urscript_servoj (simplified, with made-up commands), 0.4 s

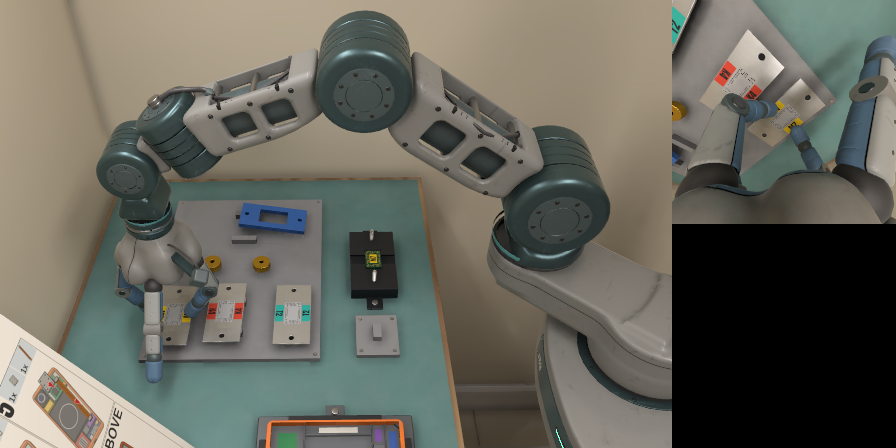R joints 42 -40 48 74 0 59 -2, 664 -130 35, 0 0 -100, 100 0 0, 32, tips 0 -25 157, 119 0 142, 0 26 157, -119 0 142. Torso joints 534. Base. Camera 429 483 761, 0 -74 -68, -100 0 -1
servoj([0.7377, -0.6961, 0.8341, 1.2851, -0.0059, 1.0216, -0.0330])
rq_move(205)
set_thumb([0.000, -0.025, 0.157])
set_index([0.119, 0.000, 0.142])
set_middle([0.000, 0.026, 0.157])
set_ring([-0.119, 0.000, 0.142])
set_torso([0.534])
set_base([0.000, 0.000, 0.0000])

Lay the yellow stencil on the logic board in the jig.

servoj([0.7398, -0.6941, 0.7717, 1.2953, -0.0066, 1.0750, -0.0362])
rq_move(229)
set_thumb([0.000, -0.019, 0.154])
set_index([0.108, 0.000, 0.151])
set_middle([0.000, 0.017, 0.153])
set_ring([-0.108, 0.000, 0.151])
set_base([0.000, 0.000, 0.0002])
